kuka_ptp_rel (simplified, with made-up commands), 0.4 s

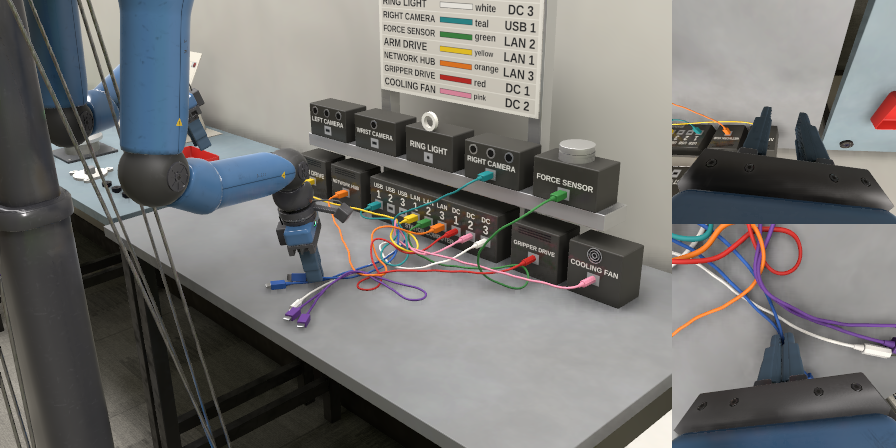R joints -18 -20 101 -4 -69 -114, 333 -150 19, 21 0 -98, -72 -68 -15, 5. L joints 29 -13 122 13 -93 -39, 391 328 175, 34 -8 -94, 23 97 0, 34. Torso joints 835. Base. Camera -462 -1209 654, 58 72 -38, 76 -64 -5

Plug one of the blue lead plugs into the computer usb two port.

R: PTP_REL {A1 -8.09, A2 3.11, A3 0.52, A4 -2.78, A5 -8.96, A6 9.50}
R: GRIP(0.0)
L: PTP_REL {A1 0.03, A2 0.07, A3 -0.10, A4 0.02, A5 -0.01, A6 -0.03}
